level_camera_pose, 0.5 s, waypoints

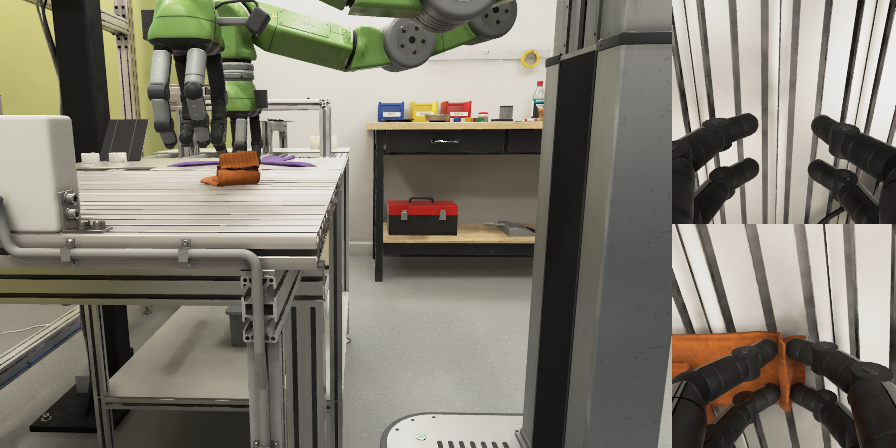R -172 74 925, 0 100 1, 19 -1 98, 4, tips 18 -11 147, 18 9 147, -18 11 147, -18 -11 147. L -163 10 599, 0 100 0, -4 0 -100, 37, tips 19 26 146, 18 -26 147, -18 -26 146, -18 27 146. Base. Camera 891, 0 19 98, 100 1 0
R457519481500600501519499598004t500500500i500500500m500500500r500500500 L459503400500600500496500400037t500500500i500500500m500500500r500500500 B500500500

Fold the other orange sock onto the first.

R457519481501600500519500598000t500509499i500491498m500492498r500509498 Lr500501500
